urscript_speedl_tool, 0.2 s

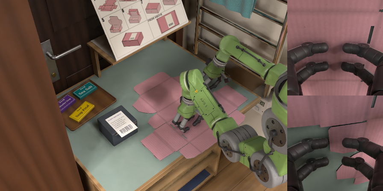R 235 1133 1177, -32 95 1, -76 -25 -60, 20, tips 19 -18 130, 18 19 131, -18 19 131, -18 -19 131. L 141 1141 961, 0 100 1, -79 0 -61, 20, tips 18 18 129, 18 -18 129, -18 -18 130, -18 18 130. Base. Camera 1140, -3 71 71, 100 4 0

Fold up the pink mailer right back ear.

speedl(in_tool([0.002, 0.023, 0.005, 0.00, 0.00, 0.00]), a=5) # right
rq_move(211) # right
set_thumb([0.000, 0.000, 0.000]) # right
set_index([0.000, 0.000, 0.000]) # right
set_middle([0.000, 0.000, 0.000]) # right
set_ring([0.000, 0.000, 0.000]) # right
speedl(in_tool([0.000, 0.000, 0.000, 0.00, 0.00, 0.00]), a=5) # left
rq_move(203) # left
set_thumb([0.000, 0.004, 0.007]) # left
set_index([0.000, -0.001, 0.006]) # left
set_middle([0.000, -0.006, 0.006]) # left
set_ring([0.000, 0.004, 0.006]) # left
set_base([0.000, 0.000, 0.00])
